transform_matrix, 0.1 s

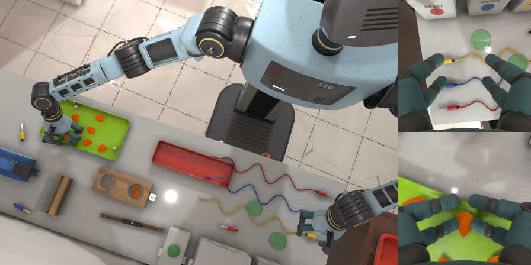R 419 -650 11, 46 18 -87, 36 -93 0, 8, tips 19 -13 108, 19 12 108, -19 15 109, -19 -15 109. L 439 199 146, 37 -4 -93, -9 -100 0, 53, tips 18 35 131, 19 -34 131, -19 -34 131, -19 35 131. Base. Camera 453 -163 1136, -19 -5 -98, -32 95 1
right matrix: 0.808 0.361 0.465 0.419 0.313 -0.933 0.180 -0.650 0.498 0.001 -0.867 0.011; gripper: 0.008; thumb: 0.019 -0.013 0.108; index: 0.019 0.012 0.108; middle: -0.019 0.015 0.109; ring: -0.019 -0.015 0.109
left matrix: 0.923 -0.093 0.373 0.439 -0.085 -0.996 -0.038 0.199 0.375 0.003 -0.927 0.146; gripper: 0.053; thumb: 0.018 0.035 0.131; index: 0.019 -0.034 0.131; middle: -0.019 -0.034 0.131; ring: -0.019 0.035 0.131
base: 0.000 0.000 0.000

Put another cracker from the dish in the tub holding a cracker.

right matrix: 0.808 0.361 0.466 0.420 0.312 -0.933 0.181 -0.650 0.500 -0.001 -0.866 0.015; index: 0.019 0.011 0.107; middle: -0.019 0.012 0.108; ring: -0.019 -0.011 0.108
left matrix: 0.923 -0.093 0.372 0.439 -0.085 -0.996 -0.039 0.198 0.374 0.004 -0.927 0.146; index: 0.019 -0.035 0.131
